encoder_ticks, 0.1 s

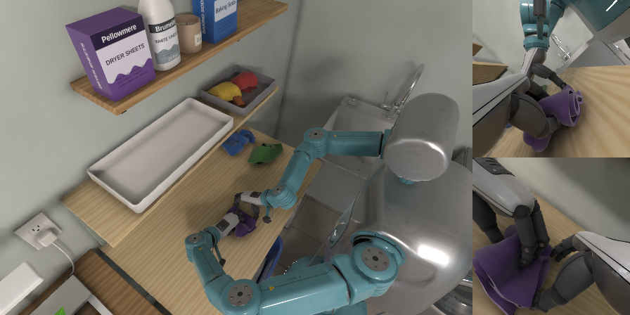R joints 80 -6 -95 90 -150 89 -75, 469 130 880, 9 13 -99, 99 -8 8, 79, tips 15 0 125, 21 94 126, 4 94 126. L joints 88 53 -112 78 -9 61 65, 464 194 879, -5 -52 -85, 8 85 -52, 12, tips 15 -37 122, 20 -64 125, 3 -65 125. Torso joints 284. Base. Camera 229 590 1787, 36 -56 -75, -82 -57 3
2956,1980,969,3068,337,3063,1199,79,15,0,125,21,94,126,4,94,126,3048,2648,773,2937,1942,2745,2792,12,15,-37,122,20,-64,125,3,-65,125,284,0,0,2048

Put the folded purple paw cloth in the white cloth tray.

2960,1997,970,3089,339,3068,1202,80,16,-1,124,21,94,126,4,94,126,3052,2656,776,2947,1945,2742,2798,0,18,-55,115,20,-48,119,4,-55,121,284,0,0,2048
